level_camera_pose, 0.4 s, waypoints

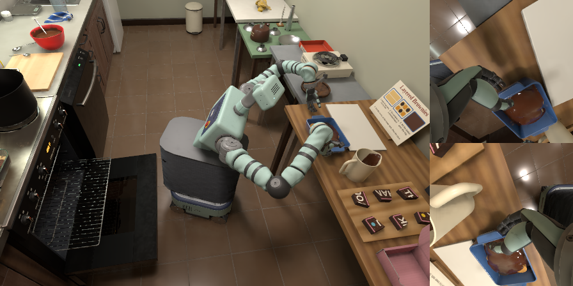R 592 908 786, 84 34 42, -30 94 -15, 30, tips 13 18 104, 18 61 105, 4 61 105. L 591 908 1072, 38 34 -86, 13 -94 -32, 31, tips 12 -18 105, 17 -61 105, 3 -61 105. Base. Camera 1858, 3 75 66, 100 -4 0
R648727447584534542470594485030t500500500i500500500m500500500 L648727518538534414513406468031t500500500i500500500m500500500 B500500500

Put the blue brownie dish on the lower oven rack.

R649735447584534542469594485022t501509499i500494499m500497499 L648735518538535414514406468019t501489498i500507499m500503499
